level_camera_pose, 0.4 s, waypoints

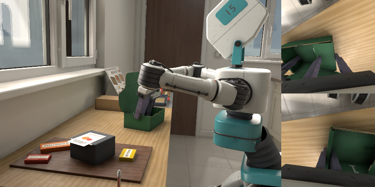R 60 367 1395, -15 99 6, -41 -1 -91, 14. L 7 306 1204, -23 95 22, -43 10 -90, 57. Base. Camera 1163, 1 16 99, 100 -3 0
R515592599485599506459499409014 L502576551477595522457510410057 B500500500

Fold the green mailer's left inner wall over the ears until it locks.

R515595599486599506459500409015 L496584552479597510460500408046
